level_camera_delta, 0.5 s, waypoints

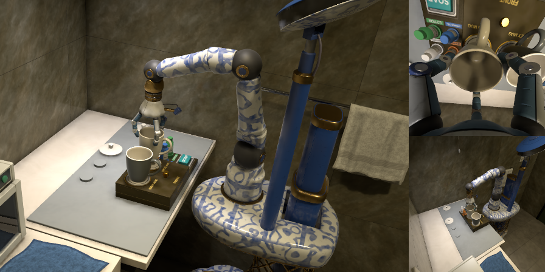R -106 784 1379, 0 100 -1, -60 0 -80, 82, tips 0 -51 147, 43 24 146, -42 23 146. Base. Camera 1798, 6 48 87, 99 -11 0

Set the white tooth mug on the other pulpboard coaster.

R500507500501500501485t500516498i475487493m526488494 B500500500
